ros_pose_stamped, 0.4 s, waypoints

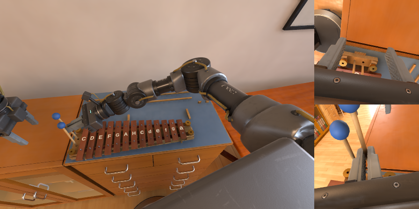R 498 175 1070, -3 97 -25, 100 3 0, 5. L 515 294 1097, 0 0 -100, 96 -27 0, 70. Base. Camera 122 -29 1522, 60 -25 -76, -39 -92 0
right_pose: {position: {x: 0.4983, y: 0.1754, z: 1.0697}, orientation: {x: -0.551, y: -0.567, z: -0.426, w: 0.441}}
right_gripper: {position: 0.0055}
left_pose: {position: {x: 0.5152, y: 0.2936, z: 1.0968}, orientation: {x: -0.796, y: -0.606, z: -0.001, w: 0.002}}
left_gripper: {position: 0.0698}
base: {forward: 0.0000, left: 0.0000, turn_left: 0.000}

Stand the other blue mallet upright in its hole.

right_pose: {position: {x: 0.4986, y: 0.1755, z: 1.0655}, orientation: {x: -0.551, y: -0.566, z: -0.426, w: 0.440}}
right_gripper: {position: 0.0004}
left_pose: {position: {x: 0.5149, y: 0.2932, z: 1.0970}, orientation: {x: -0.796, y: -0.606, z: -0.001, w: 0.002}}
